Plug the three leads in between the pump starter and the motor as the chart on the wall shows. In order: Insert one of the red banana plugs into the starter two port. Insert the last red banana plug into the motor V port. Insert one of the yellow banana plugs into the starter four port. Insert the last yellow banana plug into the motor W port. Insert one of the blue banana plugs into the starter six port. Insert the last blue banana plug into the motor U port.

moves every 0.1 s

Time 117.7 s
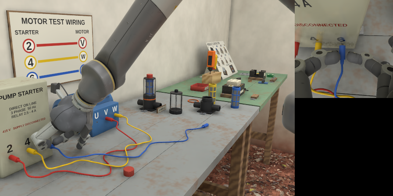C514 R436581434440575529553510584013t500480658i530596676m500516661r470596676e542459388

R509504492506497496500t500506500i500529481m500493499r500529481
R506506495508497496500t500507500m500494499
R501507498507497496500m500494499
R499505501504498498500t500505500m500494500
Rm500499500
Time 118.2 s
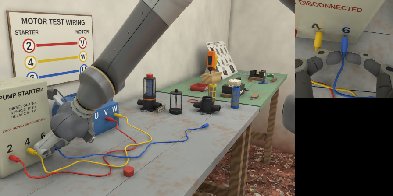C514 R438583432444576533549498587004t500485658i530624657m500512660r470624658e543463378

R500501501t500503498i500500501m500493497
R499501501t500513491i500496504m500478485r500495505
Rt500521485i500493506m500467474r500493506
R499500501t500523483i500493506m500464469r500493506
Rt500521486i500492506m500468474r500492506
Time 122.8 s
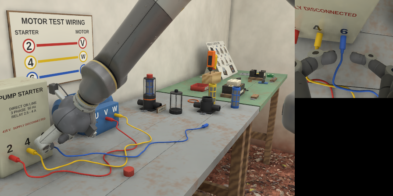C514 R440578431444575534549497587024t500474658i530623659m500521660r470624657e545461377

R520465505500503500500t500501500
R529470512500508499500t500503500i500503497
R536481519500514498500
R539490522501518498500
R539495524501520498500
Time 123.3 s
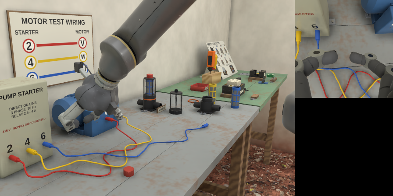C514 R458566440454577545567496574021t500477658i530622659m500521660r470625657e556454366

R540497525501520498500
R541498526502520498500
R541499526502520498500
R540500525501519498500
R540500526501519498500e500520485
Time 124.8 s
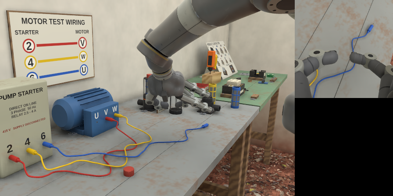C514 R528566480526575560596487475021t500477658i530622659m500521660r470625657e550481352

R540506526500519498500
R539508525501519498500
R538511524501518498500e478514527
R534514522500517498500
R529516519500515498500
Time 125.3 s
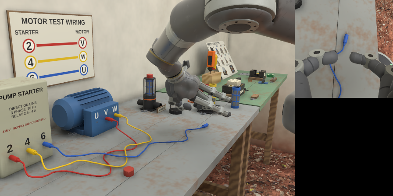C514 R549572493547574548581484444021t500477658i530622659m500521660r470625657e538489367

R522516515500510499500
R516515510500505500500
R511510506
hold
hold
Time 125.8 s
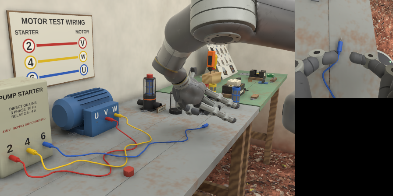C514 R555578497551574545577484439021t500477658i530622659m500521660r470625657e533494374

R500500500
hold
R502504502500501500500
R504511506501503500500
R506518510501505500500
R507521511500506500500
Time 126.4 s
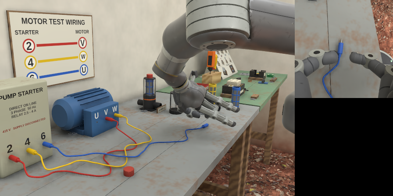C514 R557582499553573543575485435021t500477658i530622659m500521660r470625657e531498377

R507520509500505500500
R505518506
R503514503500501500500
R501511501
R500507501
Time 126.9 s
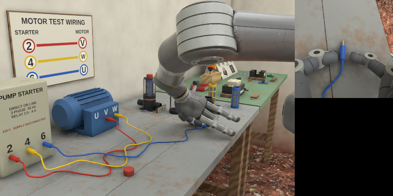C514 R559591502555573540571484431020t500477658i530622659m500521660r470625657e529505383

hold
hold
hold
Rt500503501i500503497m500495500
hold
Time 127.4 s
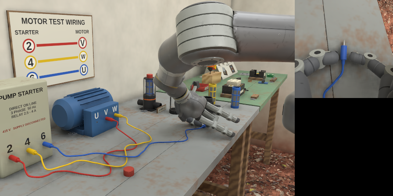C514 R559591502555573541571485431017t500479657i530622660m500519660r470625657e529505383

Rm500495500
Rt500503501i500503497m500495500
Rt500503501m500495500
Rm500495500
Rt500504500m500495500
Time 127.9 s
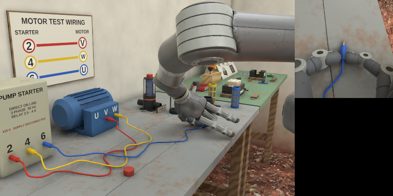C514 R559591502555573541571485431006t500483658i530621660m500512661r470625657e529505383

Rt500504500m500500499
Rt500502499i500503497m500495497r500499501
R501502499t500507495i500500499m500485491r500495504
Rt500512492i500497503m500476484r500493506
Rt500514491i500494505m500474482r500493506
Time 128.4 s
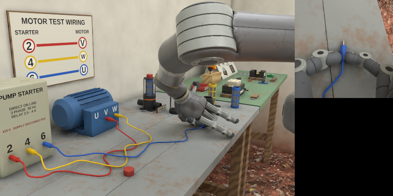C514 R559592502555573540571485431005t500483658i530617664m500512660r470620661e529505383

Rt500516490i500494505m500474482r500492506
Ri500493505r500492506
R501499499i500494504r500492506
R501496499i500496503r500492505
R500490500i500495503r500492505
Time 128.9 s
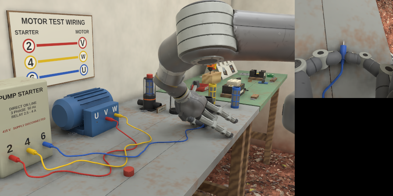C514 R559590502555573540571484431005t500483658i530609669m500512661r470609669e529504383

R500486500r500492505
R500488500t500513492i500497502m500478486r500492505
R500494500t500509494i500495503m500483490r500492505
Rt500507496m500487493r500493504
Ri500499501r500497501
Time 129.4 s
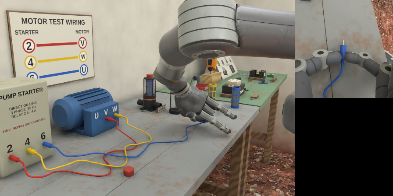C514 R559586502555573540571484431005t500483658i530602674m500511661r470599675e529501382

Ri500500499m500487492
R500494500t500510494i500502499m500482489
R499482500t500511493i500502499m500481488r500498501
R497469499500499500500t500512493i500498501m500480488r500497501
R495459497500496500500i500501499
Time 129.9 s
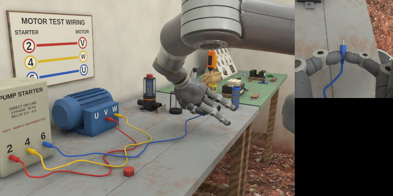C514 R558576502554573541572484433005t500483658i530603673m500511661r470596676e530497380

R493453496500492500500t500514492i500503498m500478486
R493450496500489499500t500516490i500500499m500475482
R493449496500486499500t500518488i500498501m500471479
R492449496500485500500t500521486m500468475e524460480
R493449496500486499500t500523484i500496502m500465472e526460482
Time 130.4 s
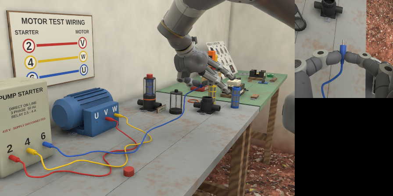C514 R554548499543574553586484452005t500483659i530603673m500511661r470595676e540477369

R493449497500486499500t500525482m500463468e527464484
R491449496500485499500
R489449495500485499500i500497501
R486451494500486499500i500497501
R481454492500486500500
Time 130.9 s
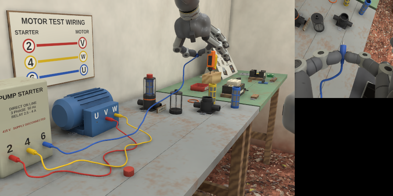C514 R547521497527574562596483478004t500483659i530597675m500511661r470595676e557458361

R474458489500485500500i500497501r500499500
R468463487500485499500
R461471485501486499500e520486495
R457479483500486500500e516488497
R455487482500485500500e512491499
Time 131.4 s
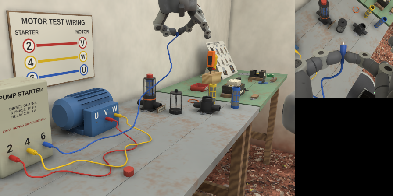C514 R527504489509574567598482506004t500483659i530595676m500511661r470594676e569448357

R453494482500485500500
R453501482500485500500t500524482m500464469
R453506482499485500500
R455512482499485501500t500525481m500463467
R458520483499485501500
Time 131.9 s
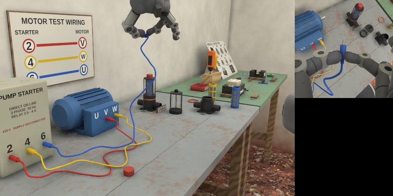C514 R500507480491574567593482533004t500483659i530595676m500511661r470594676e571446358

R462528485500485500500
R467536488500484500500
R473542490499484501500
R481546493499485501500
R486549495499485501500
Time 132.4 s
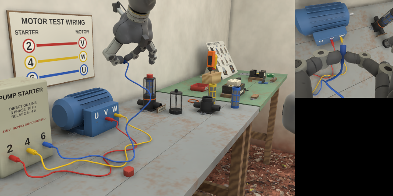C514 R484529474473575561579481558004t500483659i530594676m500511661r470594676e568445363

R490552496499485501500
R493552497499485501500
R494552498500487500500
R494551497500491500500
R493551496
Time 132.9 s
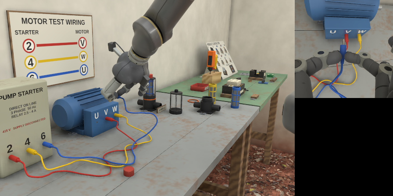C514 R479557472460575554565481574004t500483659i530594676m500511661r470594676e560442379

R493548497499499501500
R494544498
R495537500
R495530501
R494522502
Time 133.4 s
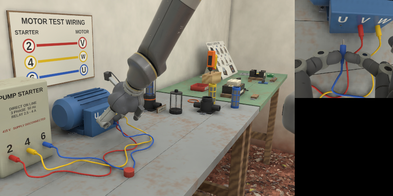C514 R475578472460575553565482574004t500483659i530594676m500511661r470594676e548452385

R494515503
R497508503t500522483i500498501m500466472r500498501
R499503501t500519486i500493503m500470478r500493503
Rt500516488i500491503m500475482r500492503
Rt500513491i500494502m500480487r500495502
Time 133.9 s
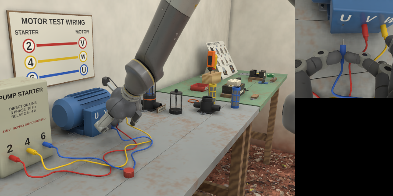C514 R473581472460575553565482574004t500483659i530588679m500511661r470588679e545455387

Ri500501500r500501500
R498500502i500505498r500505499
R495499505
R493499506i500504498r500504498
R492499506499499499500
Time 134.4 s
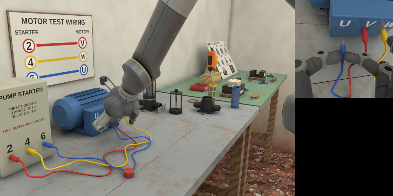C514 R471581474460575553565482574005t500483659i530592677m500511661r470593677e544456389

R492499505
R492499506
R493500505t500514492i500501500m500479486
R494500504t500515491m500477485r500501500
R496500503t500517489i500501500m500473481
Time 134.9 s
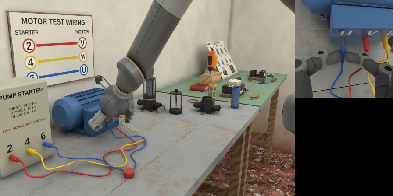C514 R467581477460576552564483575004t500483659i530594676m500511661r470594676e542457391

R496499503t500520487m500470478
R496499503t500522485m500467474
R498500504t500524483m500464471
R498500504t500526481m500461467
R498500504
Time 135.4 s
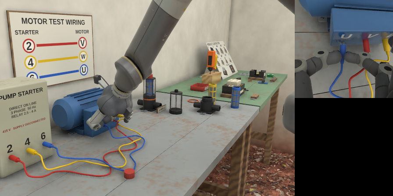C514 R466580478460576552565483574004t500483659i530594676m500511662r470594677e542458391

R498500505t500527480
R497500506m500461466
R497500507
R496499507
R496499508
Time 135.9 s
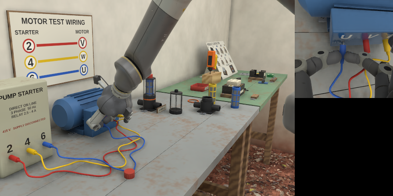C514 R466581478460576552564483574004t500483660i530594676m500511662r470594677e542458392

hold
R496499507
hold
hold
R496498508
R496498509
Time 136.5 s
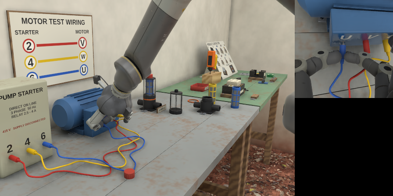C514 R466581478460576552564483575004t500483660i530594676m500511662r470594677e541458393

R495498511
R495498511
hold
hold
R495498511
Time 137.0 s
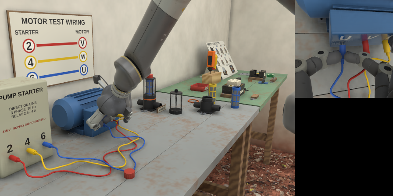C514 R466581479461576551565483574004t500483659i530594676m500511662r470594677e541458393

R495498512
R495498513
hold
hold
hold
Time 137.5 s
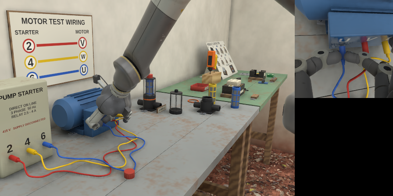C514 R465581479461576552566484574004t500483659i530595676m500511663r470593677e541459393

R497498511
hold
hold
hold
hold
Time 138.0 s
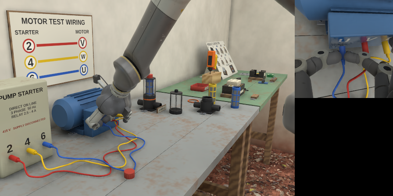C514 R465581479460576552566484574004t500483659i530595676m500511663r470593677e541459393

hold
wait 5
R498498510
R499498509t500522485i500506497m500468473r500508496
R500498509t500509493i500512494m500488488r500519490
R501498508t500498498i500525485m500505496r500523487
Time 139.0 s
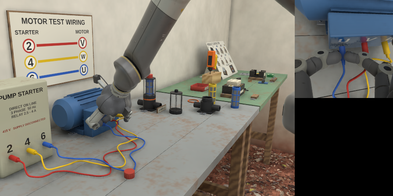C514 R465581480460576552565484574005t500483659i530603672m500511662r470599674e541458394

R502498508t500496499i500516490m500508497r500528481
R505499505t500495499i500516488m500509499r500526480
R510501497i500510492r500520483
R513505490t500503499m500496501r500506494
R508507491t500503499m500496500r500500501
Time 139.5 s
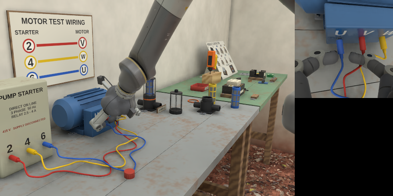C514 R469581478460575552564483575015t500479658i530624657m500517660r470627654e542456394

R502507497t500502500i500501499m500495500r500497503
R499506500m500495500
R499502501m500495500
Rt500499500m500495500
R500500502m500495500
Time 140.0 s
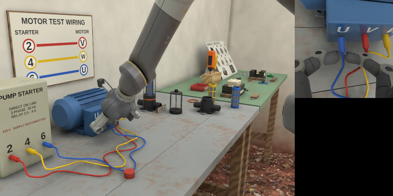C514 R469583478460575552564483575008t500480658i530625657m500511660r470625656e542458394

Rm500495500
Rm500495500
Rm500498499
Rt500510496i500497503m500488492r500496503
Rt500515492i500493506m500480485r500493506
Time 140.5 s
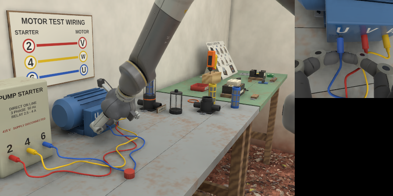C514 R469583478460575552564483575002t500481657i530624658m500506659r470623658e541457395

Rt500513494i500493506m500483489r500493506
Rt500513494i500492506m500482488r500492506
R500499501t500517491i500492506m500477483r500492506
R498499502t500519489i500492506m500473479r500492506
R496499505t500521487i500492505m500470476r500492505
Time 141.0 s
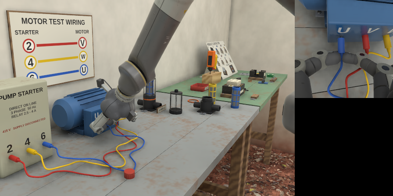C514 R468584478460576552564482575000t500483657i530612667m500506659r470612667e541458394

R495498507t500523486i500492505m500467473r500492505
R493497509t500523485i500492505m500466471r500492505
R491497511i500492505r500492505
R491497512i500493504r500492504
R490496512t500522488r500493504
